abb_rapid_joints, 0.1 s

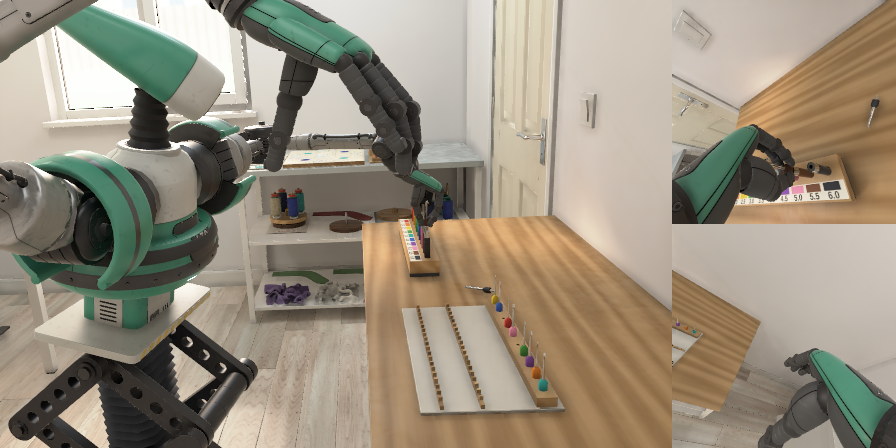R joints 8 121 31 90 114 -79 16, 481 -388 435, 0 0 -100, 100 0 0, 96, tips 15 -12 123, 21 106 124, 4 106 125, -13 107 122, -28 104 102. L joints 114 94 -102 112 60 -74 51, 468 494 123, -9 6 -99, -85 -53 5, 3, tips 15 -37 124, 24 -55 125, 6 -55 124, -10 -43 56, -22 -42 51. Torso joints 201. Base. Camera 603 -880 522, -24 93 -28, 97 24 -5
T_ROB_R: MoveAbsJ [8.3,120.9,31.3,89.9,114.0,-79.0,15.6], vmax, fine, tool0;
T_ROB_R: g_MoveTo 96.0;
T_ROB_R: Set_thumb [15.0,-12.0,123.1];
T_ROB_R: Set_index [21.1,105.6,124.2];
T_ROB_R: Set_middle [3.9,106.3,125.3];
T_ROB_R: Set_ring [-12.5,106.7,121.6];
T_ROB_R: Set_little [-28.2,104.4,102.2];
T_ROB_L: MoveAbsJ [114.5,94.3,-102.4,112.3,59.5,-74.2,51.5], vmax, fine, tool0;
T_ROB_L: g_MoveTo 2.8;
T_ROB_L: Set_thumb [15.3,-37.3,123.8];
T_ROB_L: Set_index [24.4,-55.1,125.4];
T_ROB_L: Set_middle [6.2,-55.0,124.1];
T_ROB_L: Set_ring [-10.1,-43.4,55.7];
T_ROB_L: Set_little [-21.7,-41.6,50.6];
Set_torso [201.0];
Set_base [0.0,0.0,0.0];

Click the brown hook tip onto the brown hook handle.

T_ROB_R: MoveAbsJ [8.1,121.2,31.4,89.8,114.2,-79.0,15.7], vmax, fine, tool0;
T_ROB_L: MoveAbsJ [113.9,95.9,-102.9,112.2,60.9,-71.2,51.3], vmax, fine, tool0;
T_ROB_L: g_MoveTo 0.0;
T_ROB_L: Set_thumb [16.7,-52.0,118.5];
T_ROB_L: Set_index [21.4,-44.1,120.4];
T_ROB_L: Set_middle [6.2,-50.9,122.1];
T_ROB_L: Set_ring [-10.2,-43.7,55.5];
T_ROB_L: Set_little [-21.3,-41.3,51.2];
Set_base [0.0,-0.1,0.0];
